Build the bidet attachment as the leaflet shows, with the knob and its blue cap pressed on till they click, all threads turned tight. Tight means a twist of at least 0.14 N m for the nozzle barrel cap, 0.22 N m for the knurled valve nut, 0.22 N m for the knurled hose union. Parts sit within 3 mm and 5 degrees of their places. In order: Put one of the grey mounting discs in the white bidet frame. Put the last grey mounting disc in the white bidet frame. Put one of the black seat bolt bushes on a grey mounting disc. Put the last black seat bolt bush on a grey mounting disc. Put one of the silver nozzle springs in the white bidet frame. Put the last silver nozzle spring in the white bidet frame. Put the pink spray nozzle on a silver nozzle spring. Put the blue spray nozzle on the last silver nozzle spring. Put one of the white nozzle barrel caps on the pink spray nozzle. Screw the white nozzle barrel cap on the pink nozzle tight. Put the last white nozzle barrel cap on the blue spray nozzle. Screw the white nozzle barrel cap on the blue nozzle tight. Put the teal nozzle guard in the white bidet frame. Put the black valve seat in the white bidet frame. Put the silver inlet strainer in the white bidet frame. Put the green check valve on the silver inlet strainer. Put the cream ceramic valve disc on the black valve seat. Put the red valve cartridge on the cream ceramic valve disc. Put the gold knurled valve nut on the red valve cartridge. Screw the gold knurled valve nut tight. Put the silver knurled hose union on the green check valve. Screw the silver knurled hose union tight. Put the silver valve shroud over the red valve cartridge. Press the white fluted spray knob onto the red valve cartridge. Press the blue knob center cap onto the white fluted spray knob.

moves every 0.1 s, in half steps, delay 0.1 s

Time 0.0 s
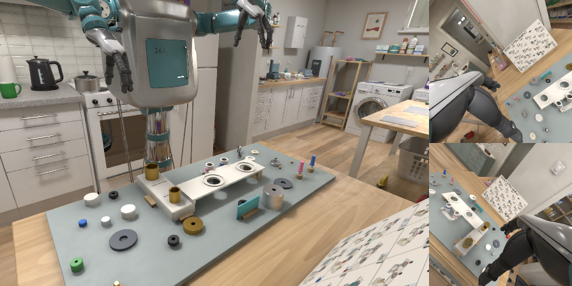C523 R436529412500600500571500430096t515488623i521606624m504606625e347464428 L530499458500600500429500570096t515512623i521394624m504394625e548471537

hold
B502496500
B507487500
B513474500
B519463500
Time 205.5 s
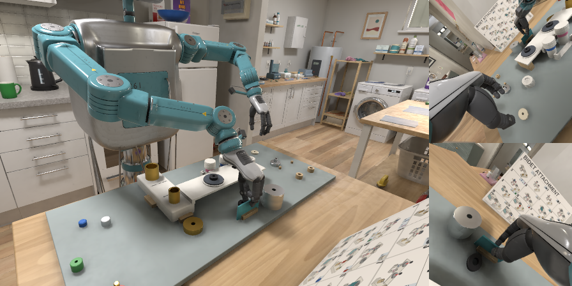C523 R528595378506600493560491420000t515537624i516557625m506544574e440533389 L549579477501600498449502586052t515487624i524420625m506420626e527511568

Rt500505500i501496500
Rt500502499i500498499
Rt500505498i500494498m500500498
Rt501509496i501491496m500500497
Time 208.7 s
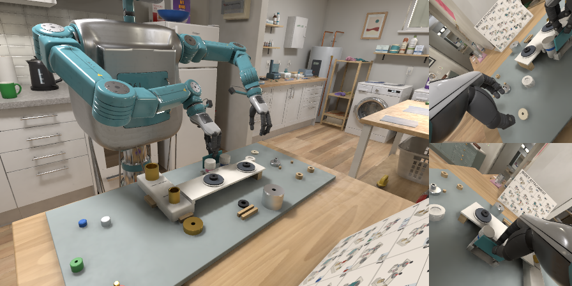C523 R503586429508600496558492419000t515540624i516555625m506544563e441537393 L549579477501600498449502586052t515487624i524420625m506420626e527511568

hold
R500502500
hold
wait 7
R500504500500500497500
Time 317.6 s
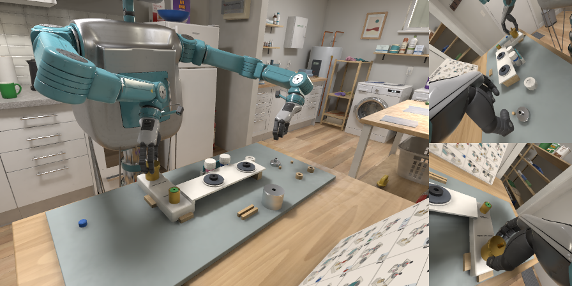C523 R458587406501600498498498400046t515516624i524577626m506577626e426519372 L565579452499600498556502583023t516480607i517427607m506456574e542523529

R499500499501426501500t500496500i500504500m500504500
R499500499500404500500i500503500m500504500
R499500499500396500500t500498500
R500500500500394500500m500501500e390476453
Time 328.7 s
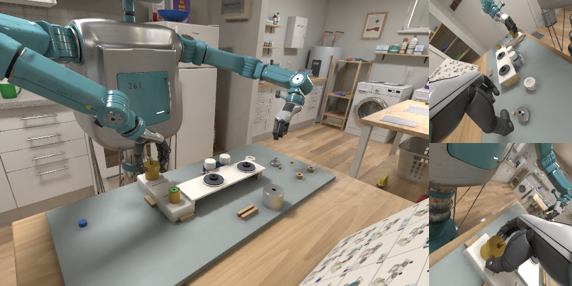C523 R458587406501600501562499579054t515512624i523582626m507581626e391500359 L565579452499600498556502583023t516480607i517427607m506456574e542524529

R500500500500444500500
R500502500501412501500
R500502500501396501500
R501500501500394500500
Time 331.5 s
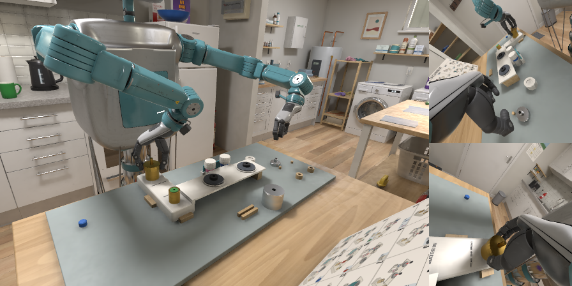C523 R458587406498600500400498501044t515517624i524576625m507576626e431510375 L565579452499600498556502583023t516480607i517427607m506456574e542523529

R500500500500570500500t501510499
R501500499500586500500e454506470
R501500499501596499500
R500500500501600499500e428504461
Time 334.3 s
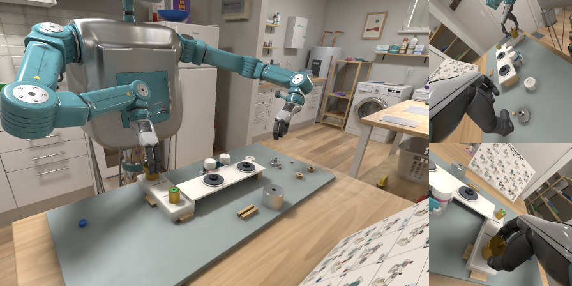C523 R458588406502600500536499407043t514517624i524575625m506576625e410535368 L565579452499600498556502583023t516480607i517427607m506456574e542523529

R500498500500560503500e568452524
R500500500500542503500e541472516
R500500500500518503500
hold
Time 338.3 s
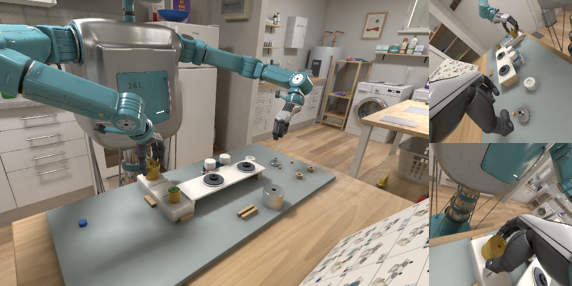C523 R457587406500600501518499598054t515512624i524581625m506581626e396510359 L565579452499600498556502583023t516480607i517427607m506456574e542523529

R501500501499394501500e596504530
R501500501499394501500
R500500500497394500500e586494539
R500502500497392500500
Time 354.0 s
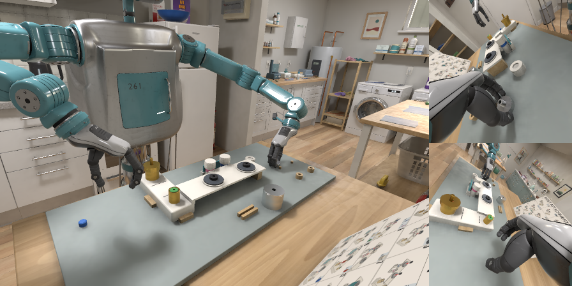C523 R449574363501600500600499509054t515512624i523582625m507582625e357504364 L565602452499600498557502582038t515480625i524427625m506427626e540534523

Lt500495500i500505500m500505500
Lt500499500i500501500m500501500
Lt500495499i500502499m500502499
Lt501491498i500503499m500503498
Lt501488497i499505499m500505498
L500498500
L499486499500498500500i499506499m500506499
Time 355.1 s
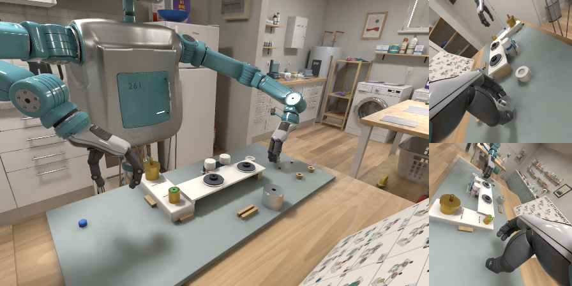C523 R449574363502600500600498509054t515512624i523582625m507582625e357504364 L563595450500600498551502586033t516478624i524430625m506430626e541531526

L434452444500470503500
L427458437500468500500
L425466434500466500500
L423474432499466501500e506486475
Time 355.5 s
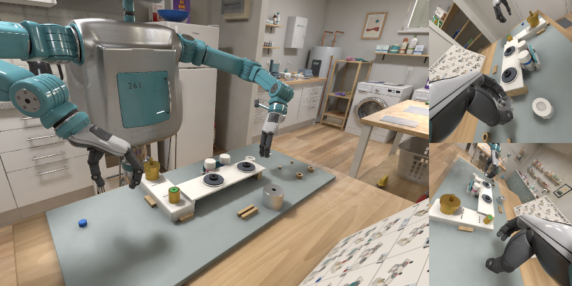C523 R449574363501600500600499509054t515512624i523582625m507582625e357503364 L549586438500600498531502595033t516478624i524430625m506430626e542526530

L422478431499466501500e506490460
R500500500 L420480432499466501500
L420484432499466501500
L422486431499466501500
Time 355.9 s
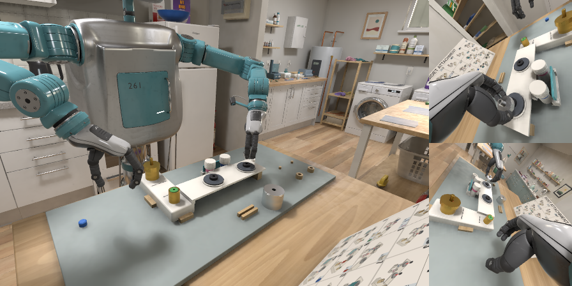C523 R449574363501600500600499509054t515512624i523582625m507582625e357503364 L531581423500600498506502600033t516478624i524430625m506430626e543525521

L420488429500466500500
L420490429500466500500
L422492431500466500500
L422494431499466501500e461516399
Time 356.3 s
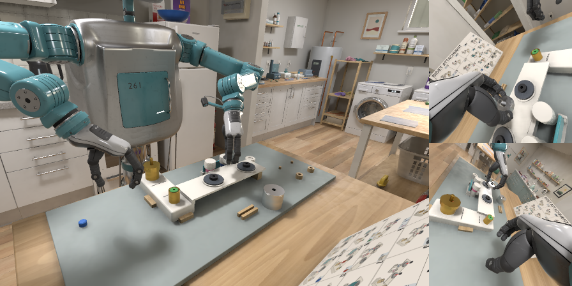C523 R449574363501600500600499509054t515512624i523582625m507582625e357503364 L514579408501600498481502598033t516478624i524430625m506430626e539529503

L420496429499466501500e451512397
L420498429499468499500e438512396
L420502432499468499500e428512400
L420504432500468500500e418508404
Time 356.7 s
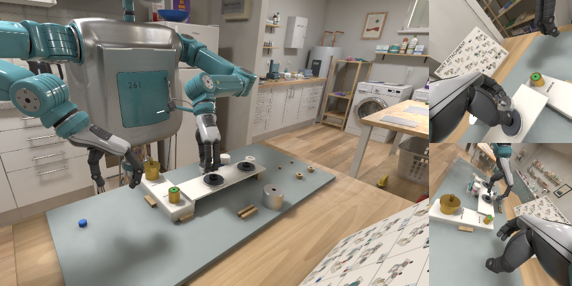C523 R449574363501600500600499509054t515512624i523582625m507582625e357503364 L497578393501600498457502590033t516478624i524430625m506430626e528533481

L422506434500468500500e414494408
L434510444500472500500e423484424
L451514458499478499500e434490447
L472516477499488499500
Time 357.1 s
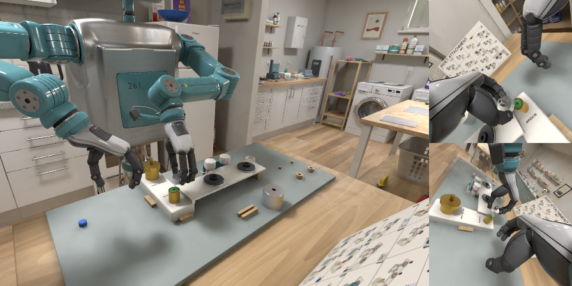C523 R449575363501600500600499509054t515512624i523582625m507582625e357503364 L481580380501600498438502578033t516478624i524430625m506430626e511532462

L490514493
L500510500
L500504500
hold
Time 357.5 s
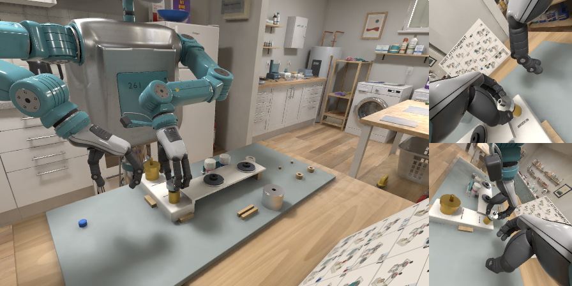C523 R449574363501600500600499509054t515512624i523582625m507582625e357503364 L479583378502600498435503576033t516478624i524430625m506430626e505533458

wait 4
L500500500
L500504500
L501506501
L500508500
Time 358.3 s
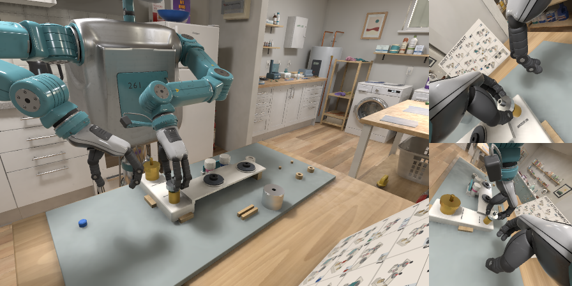C523 R449574363501600500600499509054t515512624i523582625m507582625e357503364 L479583378502600498435503576033t516478624i524430625m506430626e505533458

L500510500
L500508500
L500506500
L500504500
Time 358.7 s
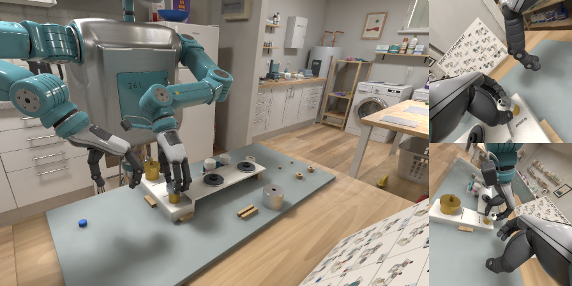C523 R449574363501600500600499509054t515512624i523582625m507582625e357503364 L479585378502600498435503576033t516478624i524430625m506430626e505534459

Lt499490499i499506499m500506498
L500502500
L500504500
Lt501489498
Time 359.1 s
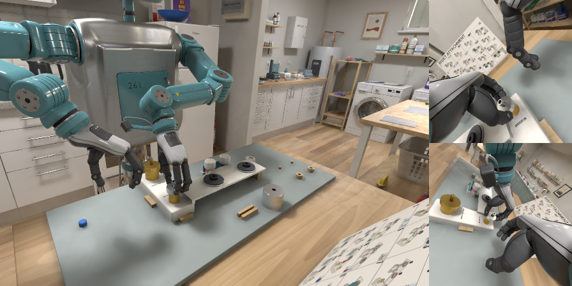C523 R449574363501600500600499509054t515512624i523582625m507582625e357503364 L479586378502600498435503576033t515478625i524430625m506431626e504534459

hold
hold
L500502500500512500500
L500502500500530500500
L500502500500552500500
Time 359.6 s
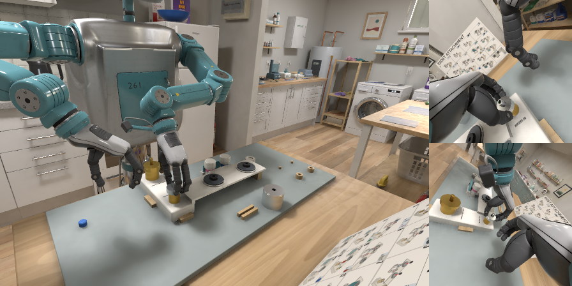C523 R449574363502600500600499509054t515512624i523582625m507582625e357503364 L479586378502600498438503578033t515478625i524430625m506431625e505534459

L500502500500570500500e550486529
L500502500500584500500
L500502500501590501500
L500502500501588501500
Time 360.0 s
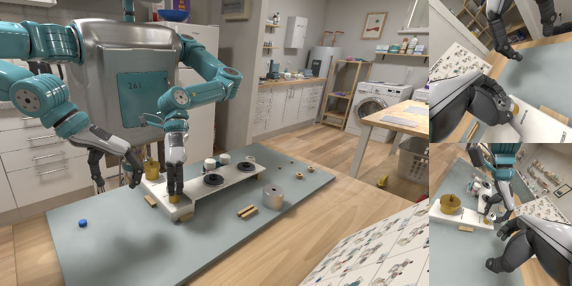C523 R449574363501600500600499509054t515512624i523582625m507582625e357503364 L479586378501600498483503598033t515478625i524430625m506431625e515532465

L500502500500582503500e515478507
L501502499499576501500
L501502499499572501500
L501502499500570500500e472504477
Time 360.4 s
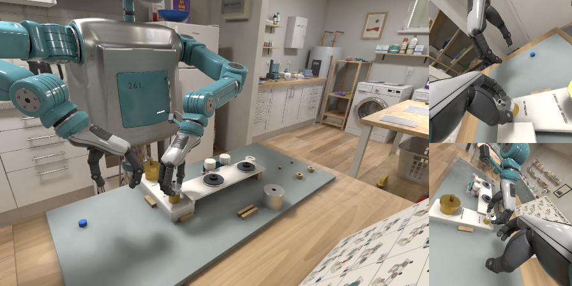C523 R449574363502600500600499509054t515512624i523582625m507582625e357503364 L479586378499600498537502593033t515478625i524430625m506431625e518528466

L501502499500568500500
L501500499500562500500
L500500500500538500500
L500502500500514500500
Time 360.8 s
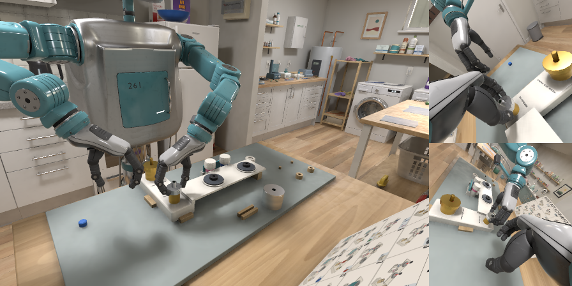C523 R449574363501600500600499509054t515512624i523582625m507582625e357503364 L479586378497600498581503559033t516478625i524430626m506431625e510529460

hold
hold
Lt499491498i499505499m500504498
Lt499497500i500502500m500502500
Lt500501500i500499500m500499500
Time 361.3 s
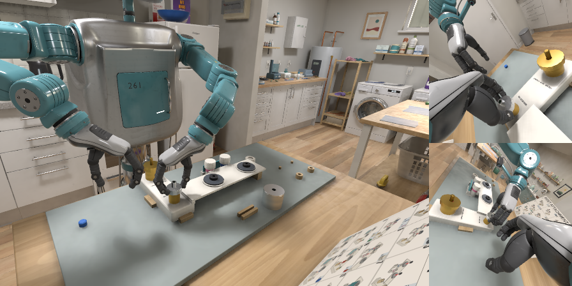C523 R449574363501600500600499509054t515512624i523582625m507582625e357503364 L479586378497600499584503554033t516478625i524430626m506431625e508529459

Lt500501500i500499500m500499500
Lt500502500i500498500m500498500
Lt500502500i500498500m500497500
Lt500505500i500495500m500494500
Lt499503500
Lt499501500
hold
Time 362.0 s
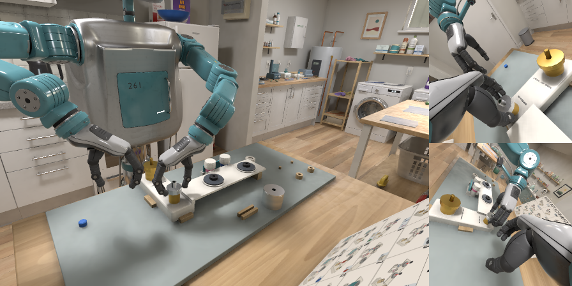C523 R449574363501600500600499509054t515512624i523582625m507582625e357503364 L479586378497600499584503554044t516483625i524424626m506425625e508529459

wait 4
L500498500
L500496500
L500492500
L500484500
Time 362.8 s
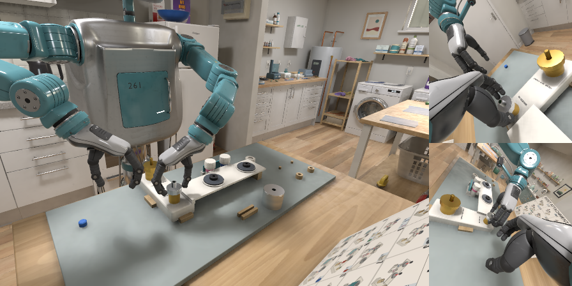C523 R449574363501600500600499509054t515512624i523582625m507582625e357503364 L479586378497600499584503554045t516483625i524423626m506423625e508529459

L500474500
L500468500
L500468500
L500478500
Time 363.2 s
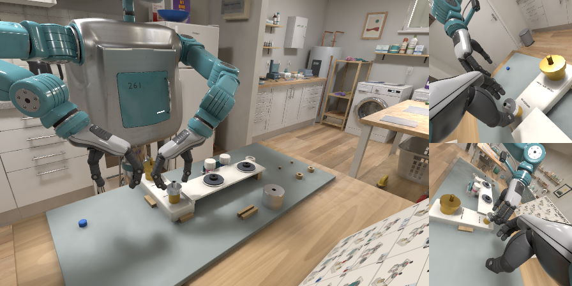C523 R449574363501600500600499509054t515512624i523582625m507582625e357503364 L479581378498600498584503554045t516483625i524423626m506423625e510527459

L500488500
L500494500
hold
hold
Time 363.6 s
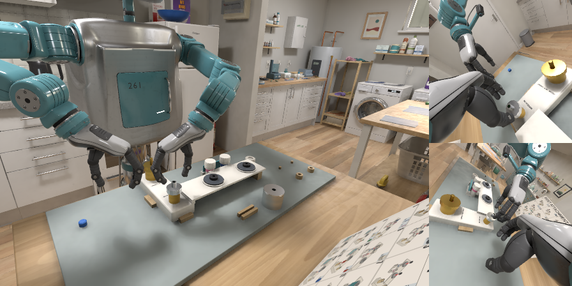C523 R449574363501600500600499509054t515512624i523582625m507582625e357503364 L479578378497600499584503554045t516483625i524423626m506423625e511525459

hold
hold
Rt500502500i500499500m500499500 L511500503500494500500t500504500i500496500m500496500
Rt500506500i500497500m500497499 L525500506500486500500e525492517
Rt500501500i500499500m500499500 L538498510500478500500
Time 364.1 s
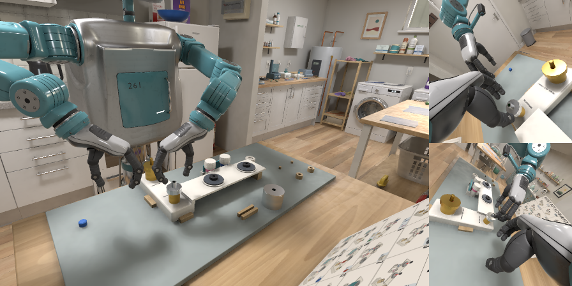C523 R449574363502600500600499509054t515513624i523582625m507582625e357503364 L480577378497600499583503555046t516483625i524423626m506423625e511525460

R501500501 L548496512500474500500
R511498506500494500500 L556496515500470500500
R522496512500486500500 L562496515500466500500
R534494517500478500500 L563496517500464500500
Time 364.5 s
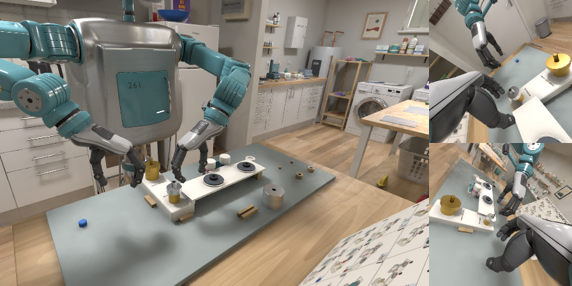C523 R450574363502600500599498511051t515514624i523580625m507581625e358503363 L490577381498600498571503570052t515487625i524420626m506420625e520524467

R542494523500472500500 L562496515500464500500
R551492526500466500500 L562496515500464500500
R555494531501464499500 L563498517500464500500e532482536
R558494531501464499500 L563498517500464500500
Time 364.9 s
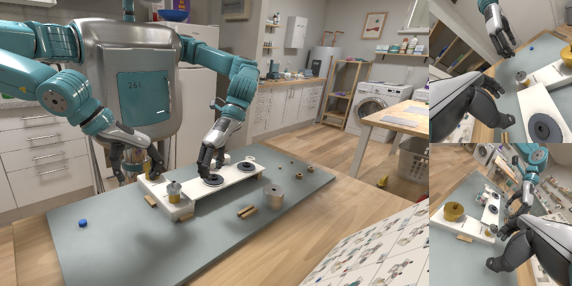C523 R461573369501600500594499534051t515514624i524580625m507581625e369502360 L505576384499600498546503589052t515487625i524420626m506420625e528522475

R556498529500462500500 L562498518501464499500
R556500529500462500500 L563496517501464499500
R555506531501464499500 L562498515500464500500
R545512523500470497500e562514504 L562498515500464500500
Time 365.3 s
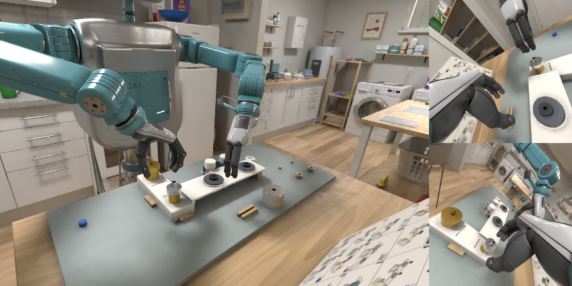C523 R473572375501600501580498559051t515514624i524580625m507581625e384505358 L519575388500600498520502598052t515487625i524420626m506420625e534518482

R532518516499476499500 L562498515500464500500
R515518507500486500500 L562498515500464500500
R503518503500494500500 L562502518500466500500
L563500517501466499500
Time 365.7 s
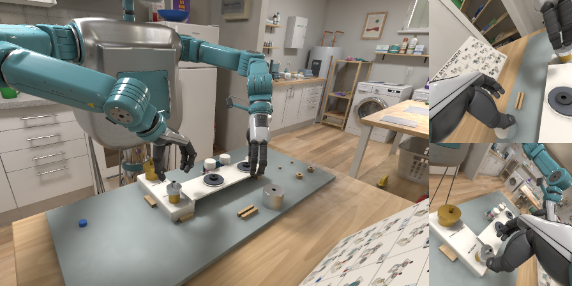C523 R479576378502600502570497571051t515514624i524580625m507581625e395508359 L533575391500600498493502600052t515487625i524420626m506420625e536517487

R500502500 L563502517501464499500
L562504515500464500500
L561506516500464500500
L554508515500468500500e504496504
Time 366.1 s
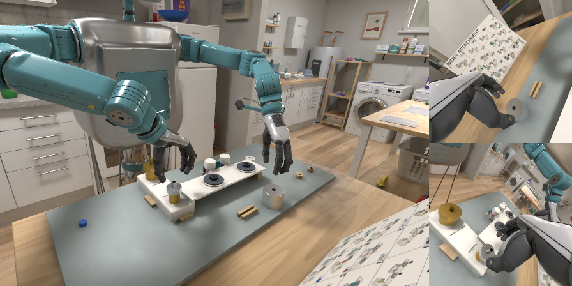C523 R479577378502600501570498571051t515514624i524580625m507581625e395509359 L546576395500600498467502594052t515487625i524420626m506420625e538516490

L544510511500474500500
L530510508501482499500
L517510503501488499500
L507508502
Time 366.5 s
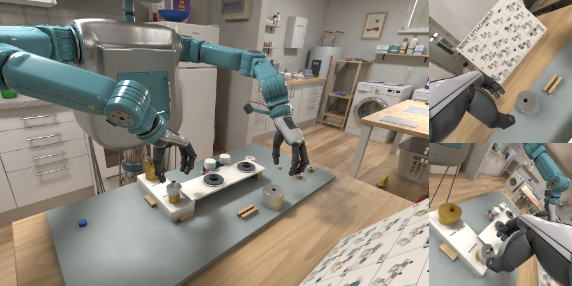C523 R479577378502600501570498571051t515514624i524580625m507581625e395509359 L555578397501600499451501587052t515487625i524420626m506420625e538516491

L503504500499498499500
L500500500
hold
hold
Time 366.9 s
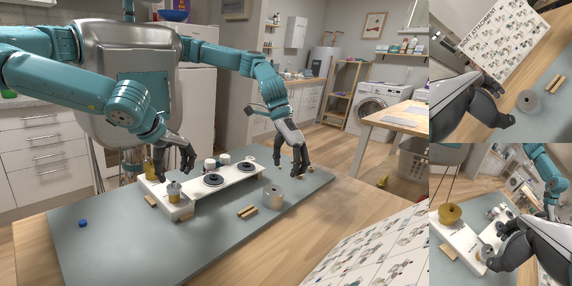C523 R479577378502600501570498571051t515514624i524580625m507581625e395509359 L555578397501600498449502586052t515487625i524420626m506420625e538517491

hold
R500510500m500499500
R500518500t500506500i500497500m500497499
R500524500t500502500i500498500m500498500
R500526500t500504500i500498500m500498500
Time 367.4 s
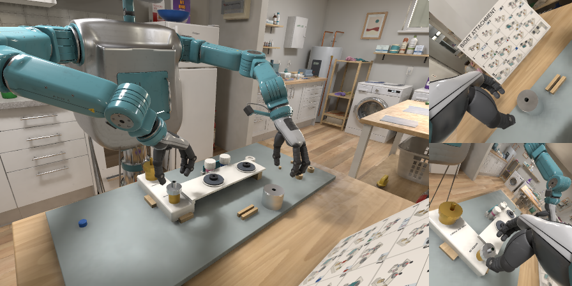C523 R479579378502600501570498571050t515515624i523580625m507580625e395510359 L555578397501600498449502586052t515487625i524420626m506420625e538517491

R500526500t501513498i500493499m499493499
R500526500t500501500i500499500m500499500e507508502
R500522500t500509499i500495500m500495499
R501516501t499493501i500502501m500502501
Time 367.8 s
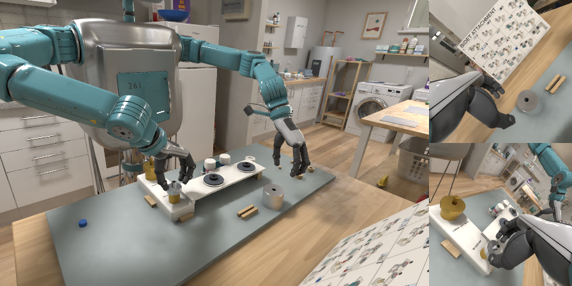C523 R479584378502600502570498571035t516524623i523575625m506575624e396513360 L555578397501600498449502586052t515487625i524420626m506420625e538517491

R501512501t499494501
Rt499493501
Rt500497500
hold
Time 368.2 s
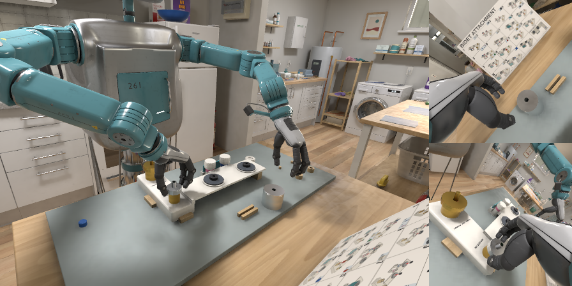C523 R479587378502600501570498571044t515517624i524576626m506576625e397514360 L555578397501600498449502586052t515487625i524420626m506420625e538517491

Rt500501500
Rt500501500
Rt500503500i500497500m500497500
Rt500505500i500494500m500495500
Rt500505500m500495500
Rt500505500i500494500m500495500
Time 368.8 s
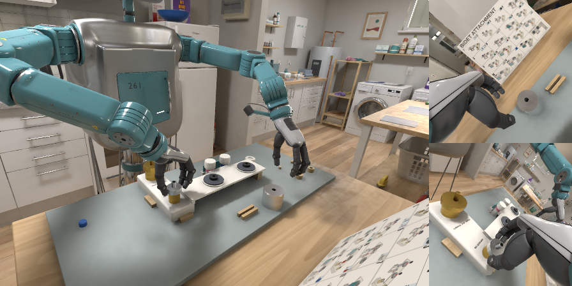C523 R479587378502600501570498571038t515519624i524573626m506573625e397514360 L555578397501600498449502586052t515487625i524420626m506420625e538517491

Rt500499500i500494500m500495500
Ri500499500m500498500
Rt500504499i500498499m500499499
R499502499t501510499i500497499m500498499
